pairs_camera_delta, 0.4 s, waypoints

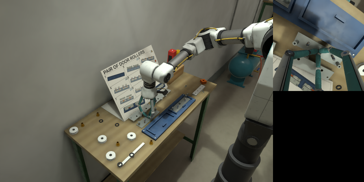R 66 137 1130, 1 81 59, -65 46 -61, 5, tips 0 -8 199, 7 3 199, -9 4 199. Base. Camera 801, -1 -80 -60

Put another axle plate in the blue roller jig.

position x=+39 y=-15 z=-52 rotation rx=+0.1 ry=+0.0 rz=+0.0 grip=-5 thumb thumb_x=+0 thumb_y=+5 thumb_z=-2 index index_x=-10 index_y=-3 index_z=-4 middle middle_x=+11 middle_y=-3 middle_z=-4
